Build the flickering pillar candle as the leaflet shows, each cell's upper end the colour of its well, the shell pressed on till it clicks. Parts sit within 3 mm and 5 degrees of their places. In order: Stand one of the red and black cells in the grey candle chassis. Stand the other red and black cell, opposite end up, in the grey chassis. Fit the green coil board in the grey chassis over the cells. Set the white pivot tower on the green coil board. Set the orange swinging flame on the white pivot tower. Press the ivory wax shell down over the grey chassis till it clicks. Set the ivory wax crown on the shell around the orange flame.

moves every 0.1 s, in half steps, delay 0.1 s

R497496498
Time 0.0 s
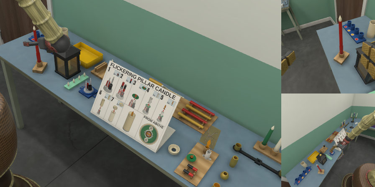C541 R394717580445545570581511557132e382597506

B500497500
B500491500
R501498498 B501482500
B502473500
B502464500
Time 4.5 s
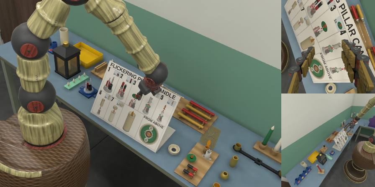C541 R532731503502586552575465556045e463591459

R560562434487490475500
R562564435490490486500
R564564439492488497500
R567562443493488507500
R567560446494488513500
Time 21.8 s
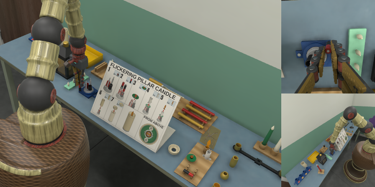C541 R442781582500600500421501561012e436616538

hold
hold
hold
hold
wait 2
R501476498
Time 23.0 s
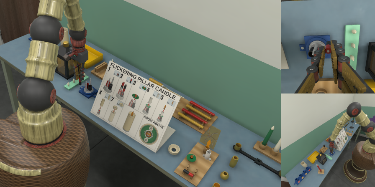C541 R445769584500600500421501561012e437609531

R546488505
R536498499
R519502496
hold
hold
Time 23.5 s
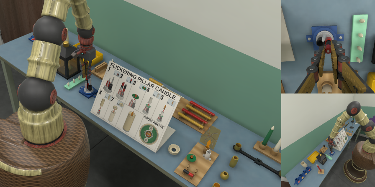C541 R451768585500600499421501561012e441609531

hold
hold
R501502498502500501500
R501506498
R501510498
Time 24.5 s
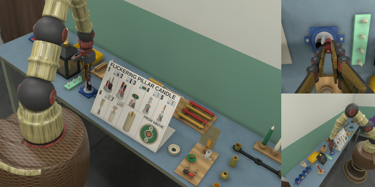C541 R451775585500600500421500561012e442613535

R501514498
R501506498
hold
hold
R500498496500500500510
R500498496500500500506
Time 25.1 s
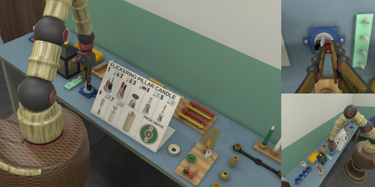C541 R451777585500600500421500561012e442615536

hold
R501496498
hold
hold
hold
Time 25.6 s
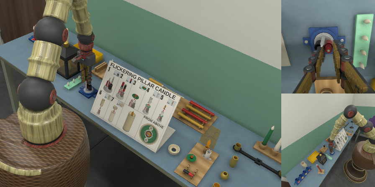C541 R451777585500600500421500561018e442615536

hold
R501492498
R501472498
R502452497
R503446492503502499500
R504450486502504497503
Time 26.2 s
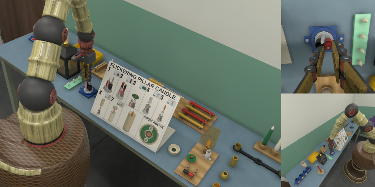C541 R451771585500600500421500561018e441610531

R510444469506510490500
R519432448512518484500
R525420431517522480500
R527418423518524478500
R530420422518526478500
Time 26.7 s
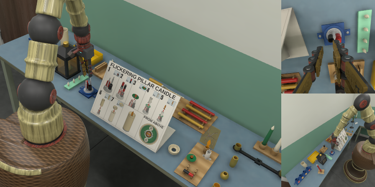C541 R455754573513599510431502572021e436593510

R533426421517528480500
R541440420516528482500
R550452416512528484500
R562468413510528488500e500486425
R571482410506528490500
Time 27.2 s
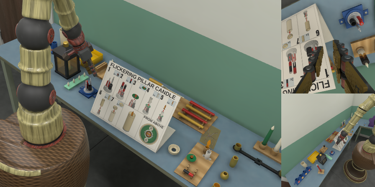C541 R468737550534592520453498588021e433583484

R576496409504528490500
R579502412503528492500
R579512415502526494500
R582520419499526494500
R583524420498526496500
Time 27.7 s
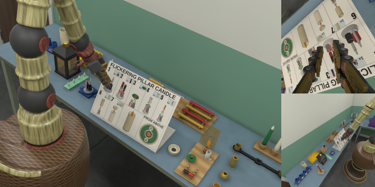C541 R488739527542590513475497597021e437584476

R583528420497524498500
R582532422495524497500
R582536422495524497500
R583536425495524497500
R583534425494524494500
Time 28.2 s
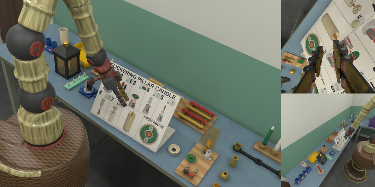C541 R509749507544590502496500600021e449591477

R584536427494524494500
R584536427494524494500
R585536428494524491500
R584536430494524491500
R584536430494524491500
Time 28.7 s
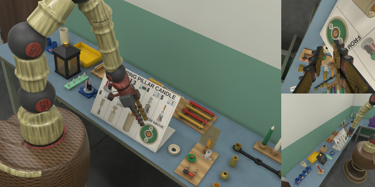C541 R532759489548587488518504598021e466601477

R584536430495526490500
R586536431495526490500
R585536433494524487500
R585536436494524487500
R585536436495524485500
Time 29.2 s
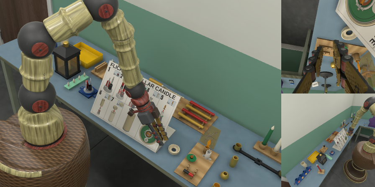C541 R552768473550583475538505592021e484615476

R588536435495524482500
R585538436495524482500
R580532444496522483500
R570528452495520485500
R555520461496514488500
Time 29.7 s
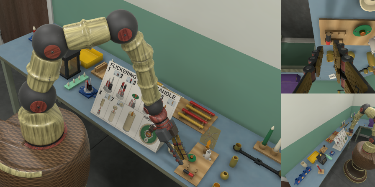C541 R575778457554575461557502582021e499632473

R536514473496510491500
R517506485
R504502493499502497500
hold
hold
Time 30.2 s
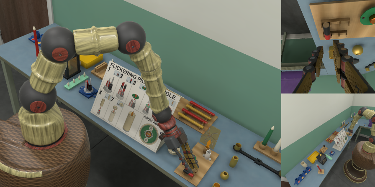C541 R582781452555571456563500578021e502637473

hold
hold
R497496501
R496496500
R496496500
hold
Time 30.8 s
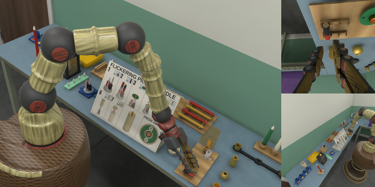C541 R582782453555571456563500578021e502637473

hold
R496506500
R494516501
R494518501
R497514501
R498518499
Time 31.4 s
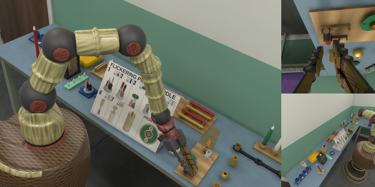C541 R581786453555571456563500578021e503640474

R497520498
R497516498
R498506499
R498500499
hold
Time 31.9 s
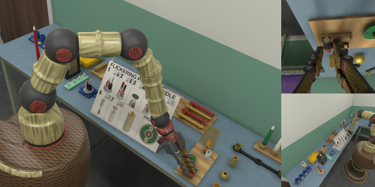C541 R581790453555571456563500578021e505643474

hold
R498496499498498499488
hold
R498496499500500500500
hold
hold
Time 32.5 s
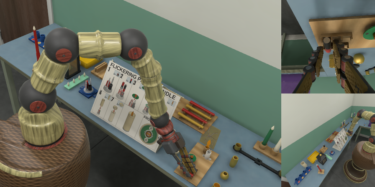C541 R581789453555571456562500578018e505644474

hold
hold
hold
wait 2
R497476501
R494454501499496502500
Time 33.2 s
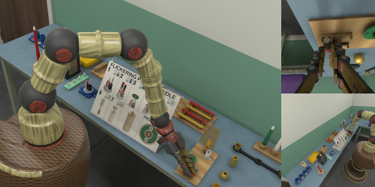C541 R581789453555571456562501578013e504642474

R490428508495488508500
R483412515490480515500
R480402521487474518500
R479400522487470518500
R479400522486470519500
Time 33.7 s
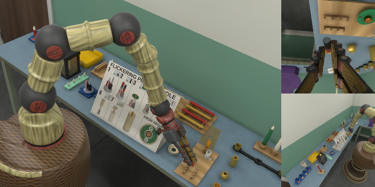C541 R578769457555573460548512587013e493622472

R478400524486470519500
R480402525486470519500
R480402525487468518500
R479402522487468518500
R478404524487468518500
